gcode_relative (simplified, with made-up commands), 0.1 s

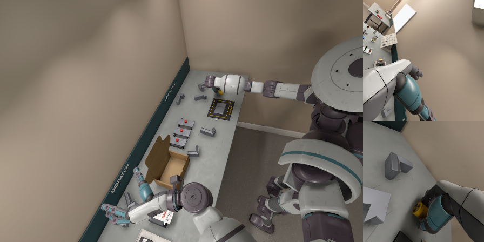R 747 -478 25, -28 -12 -95, 36 -93 1, 34, tips 21 29 153, 34 84 155, 9 85 154. L 497 610 620, 99 -5 -15, -4 -99 10, 119, tips 21 14 152, 30 -130 154, 6 -130 154. Base. Camera 135 607 1204, 47 -43 -77, -80 -58 -17

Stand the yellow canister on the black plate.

T1 G91 G1 X0.0 Y0.0 Z0.0 A0.0 B0.0 C0.0 S18.2
T1 M100 (thumb) 0.1 2.6 -1.1
T1 M100 (index) 0.0 -2.2 -0.5
T1 M100 (middle) 0.0 -1.3 -0.3
